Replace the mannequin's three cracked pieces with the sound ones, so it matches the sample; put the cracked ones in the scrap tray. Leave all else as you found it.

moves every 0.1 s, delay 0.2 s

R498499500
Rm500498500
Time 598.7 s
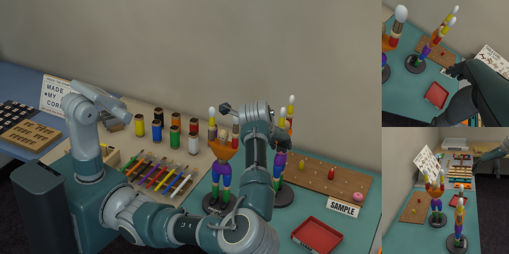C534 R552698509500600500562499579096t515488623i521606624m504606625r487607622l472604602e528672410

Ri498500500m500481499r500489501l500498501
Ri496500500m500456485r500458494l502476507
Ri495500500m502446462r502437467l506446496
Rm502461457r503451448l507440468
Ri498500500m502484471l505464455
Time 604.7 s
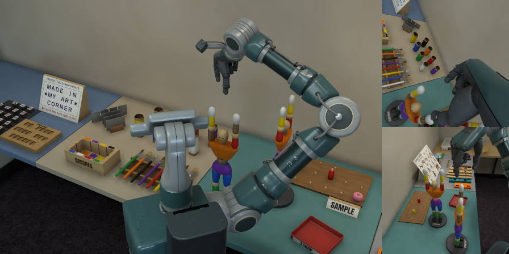C534 R523666556500600500477500597040t515509624i515584625m506544574r490540566l479539559e588650484

hold
R503505497500502502500t500504500i500497500
R509511495500505504500t500510500i500491500
R516516494500509507500t500513500i500488500
R519517493500512510500t500501500i500499500
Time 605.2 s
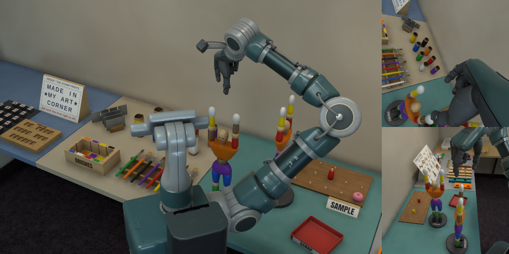C534 R523666556500600500477499597040t515509624i515584625m506544574r490540566l479539559e589651483

R519516492499513512500t501509499i501491499m500500499r500500499l500500499
R518514491499514512500t500499500i500498500m499500500r499500500l500500501
R518514491499514512500t500503500i500496500m500500501r500500501l500500501
R516517491499514512500t500508499i500492499m500500499r500501500l501500500
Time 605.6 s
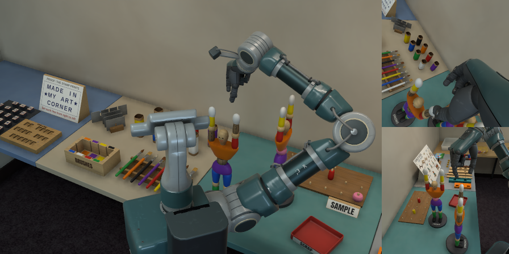C534 R531674553485599501493498600025t515519624i516574625m506544574r490540566l479539559e598661480

R511521494499512510500t501523494i502479494m500500497r500500497l500500497
R505522497500509507500t500501500i500499500m500500501r500500499l500500499
R500514498500505503500t499492502i498509502m500500502r500500501l500500501
R499505499i498512503
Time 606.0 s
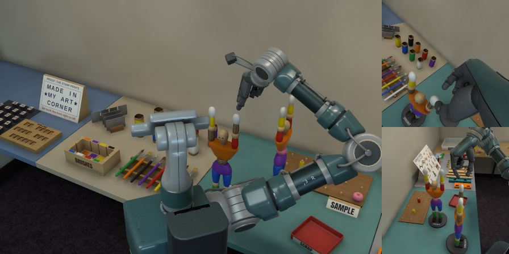C534 R537681551469595504512500599007t516531623i516561623m506544573r490540565l479539559e606675479

hold
R499499499500500500500
hold
R499501499
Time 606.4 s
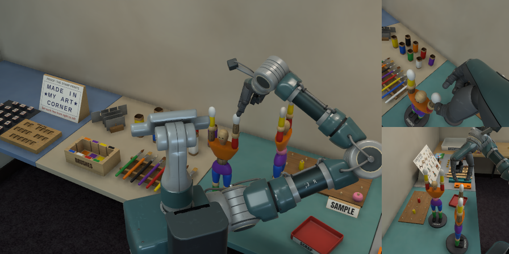C534 R537684551467594506517500599018t515524625i515570625m506544575r490540566l479539560e608679480

R498507500
R497513502t500502500
R495517502t501507499i501495499m500500499r500500499l500500499
R493517501t500504500i500498500r500499500l501500500
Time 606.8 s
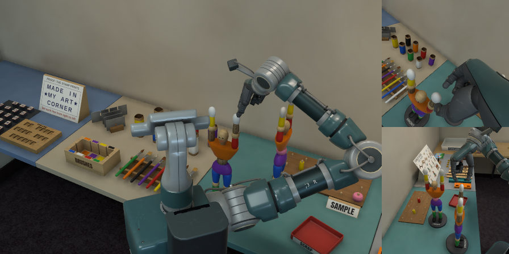C534 R537686551466594506517500599019t515523625i515570625m506544575r490540566l479539560e608680480

R494513500t500505500i500493500r500499500
R496507499t500504500i500497500r500500501
R498503499t500505500i500496500m500500501r500501500
R498500499t500504500i500496500
